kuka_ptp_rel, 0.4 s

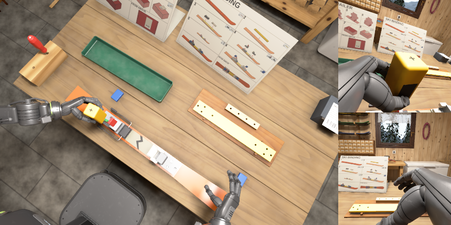R joints 56 89 -59 121 44 -22 92, 536 -310 226, 49 58 -65, 87 -34 36, 75, tips 13 -4 104, 18 83 105, 3 84 105, -10 84 102, -23 82 89. L joints 65 78 -71 130 59 -26 96, 479 155 193, 13 -84 -52, -99 -15 -1, 36, tips 16 -15 104, 19 -63 105, 5 -64 105, -10 -64 103, -24 -59 92. Torso joints 652. Base. Camera 474 -145 972, 20 12 -97, 58 -81 2

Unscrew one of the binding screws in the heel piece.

R: PTP_REL {A1 0.02, A2 -0.04, A3 0.01, A4 -0.03, A5 0.07, A6 -0.04, A7 -0.07}
R: GRIP(75.3)
L: PTP_REL {A1 0.09, A2 0.05, A3 0.01, A4 -0.06, A5 0.32, A6 0.01, A7 -0.25}
L: GRIP(21.1)
